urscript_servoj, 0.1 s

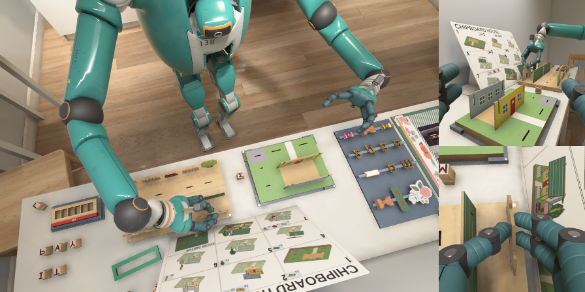R joints 51 52 -27 66 93 -73 24, 595 -289 888, 26 57 -78, 94 -32 9, 1, tips 0 -9 146, 12 9 147, -12 9 147. L joints 38 35 -10 55 139 -79 -11, 552 200 949, 25 -95 18, -97 -26 -4, 105, tips 0 61 146, 12 -61 146, -12 -60 146. Torso joints 482. Base. Camera 651 -266 1524, -33 15 -93, 49 87 -3
servoj([0.8929, 0.9081, -0.4681, 1.1489, 1.6147, -1.2780, 0.4160]) # right
rq_move(253) # right
set_thumb([0.000, -0.009, 0.146]) # right
set_index([0.012, 0.009, 0.147]) # right
set_middle([-0.012, 0.009, 0.147]) # right
servoj([0.6560, 0.6027, -0.1672, 0.9634, 2.4279, -1.3719, -0.1910]) # left
rq_move(43) # left
set_thumb([0.000, 0.061, 0.146]) # left
set_index([0.012, -0.061, 0.146]) # left
set_middle([-0.012, -0.060, 0.146]) # left
set_torso([0.482])
set_base([0.000, 0.000, 0.0000])

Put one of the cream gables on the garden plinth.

rq_move(255) # right
set_thumb([0.000, -0.007, 0.146]) # right
set_index([0.012, 0.005, 0.147]) # right
set_middle([-0.012, 0.006, 0.147]) # right
set_middle([-0.012, -0.061, 0.146]) # left
